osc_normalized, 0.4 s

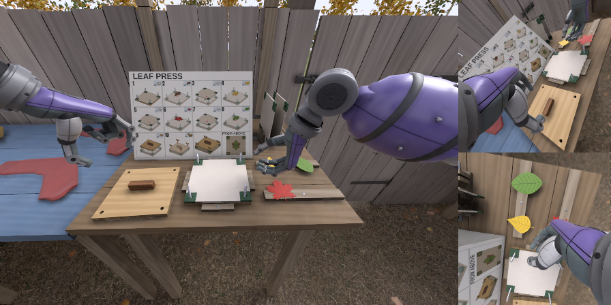R 556 -87 82, 39 76 -52, -18 -49 -85, 19, tips 16 33 124, 22 67 125, 4 66 125, -12 67 122. L 472 247 153, 0 0 -100, -83 56 0, 42, tips 15 -8 117, 15 -86 119, 6 -44 74, -10 -40 66. Base. Head 0 35. Camera 212 0 337, 82 0 -57, 0 -100 0

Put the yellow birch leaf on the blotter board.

[-0.043, -0.077, 0.055, 0.051, 0.185, -0.348, 0.59, 0.000, 0.000, 0.000, 0.000, 0.000, 0.000, 0.000, 0.000, 0.000, 0.000, 0.000, 0.000, 0.000, 0.000, 0.000, 0.000, 0.000, 0.000, 0.12, 0.000, 0.000, 0.000, 0.000, 0.000, 0.000, 0.000, 0.000, 0.000, 0.000, 0.000, 0.000, 0.000, 0.000, 0.000, 0.000, 0.000]
